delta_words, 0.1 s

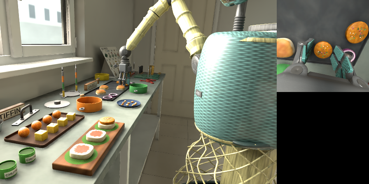R -89 307 1466, 0 100 0, 37 0 93, 65. Camera 331, 1 24 97, 100 -5 0

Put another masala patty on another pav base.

R up 1 near 1 close 16
